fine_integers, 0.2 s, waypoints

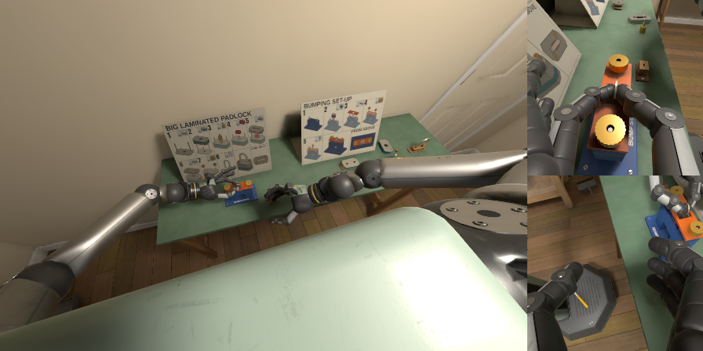R 321 -114 1021, 17 76 -63, 97 -23 -1, 70, tips 0 -44 145, 23 42 146, 0 43 147, -23 43 147. L 482 -6 952, 4 -94 -34, -100 -3 -3, 0, tips 0 8 145, 23 -77 145, 0 -5 146, -23 -77 145. Base. Head -16 58. Camera 120 -21 1600, 50 -15 -85, -28 -96 0
32108,-11415,102101,-19025,-15041,-9019,6960,0,-4446,14478,2303,4246,14636,0,4285,14654,-2303,4306,14682,48202,-632,95190,14724,-14626,10736,0,0,786,14452,2303,-7721,14516,0,-513,14640,-2303,-7724,14499,0,0,0,-2855,10208

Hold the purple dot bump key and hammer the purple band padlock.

30913,-11660,102239,-19369,-15403,-8751,7020,0,-4463,14459,2303,4284,14619,0,4340,14640,-2303,4270,14612,48187,-535,95209,14720,-14631,10733,0,0,-1165,13407,2303,-7727,14511,0,2958,12154,-2303,-7730,14494,7,-1,-3,-2836,10194
